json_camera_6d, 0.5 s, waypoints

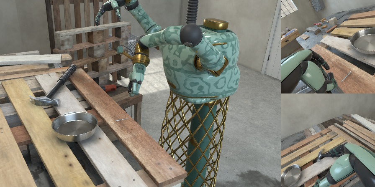R -130 -292 1111, -7 90 -44, -93 10 34, 81, tips 13 -10 103, 18 89 104, 3 90 105. L -39 5 1016, -34 87 35, -23 -44 87, 4, tips 15 -27 90, 15 -50 91, 5 -37 62. Camera 674, 3 -90 -44
{"right": {"position": [-0.130, -0.292, 1.111], "rotation": [-0.353, -0.432, -0.830, -0.933, 0.100, 0.345], "gripper": 0.081, "thumb": [0.013, -0.010, 0.103], "index": [0.018, 0.089, 0.104], "middle": [0.003, 0.090, 0.105]}, "left": {"position": [-0.039, 0.005, 1.016], "rotation": [-0.913, -0.216, -0.346, -0.225, -0.441, 0.869], "gripper": 0.004, "thumb": [0.015, -0.027, 0.090], "index": [0.015, -0.050, 0.091], "middle": [0.005, -0.037, 0.062]}}

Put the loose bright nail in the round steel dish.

{"right": {"position": [-0.129, -0.292, 1.112], "rotation": [-0.351, -0.433, -0.830, -0.934, 0.100, 0.343], "gripper": 0.081, "thumb": [0.013, -0.010, 0.103], "index": [0.018, 0.089, 0.104], "middle": [0.003, 0.090, 0.105]}, "left": {"position": [-0.059, 0.039, 1.047], "rotation": [-0.933, -0.147, -0.330, -0.246, -0.409, 0.879], "gripper": 0.007, "thumb": [0.014, -0.025, 0.090], "index": [0.014, -0.054, 0.092], "middle": [0.005, -0.037, 0.063]}}
